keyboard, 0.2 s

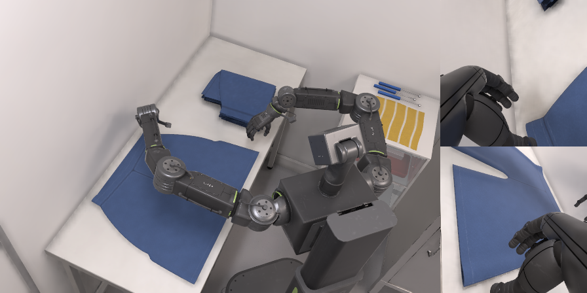R 273 1339 1167, 0 100 0, -92 0 -40, 47, tips 13 9 105, 18 69 105, 3 70 105, -10 70 102, -23 71 92. L -153 1348 1200, -11 99 4, -9 4 -100, 48, tips 12 -9 105, 18 -70 105, 3 -69 106, -10 -70 102, -23 -72 92. Base. Camera 2268, 7 77 63, 100 -9 0

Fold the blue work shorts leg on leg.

R> a8 f15 s7 q5 x1 L> a7 f13 w1 e1
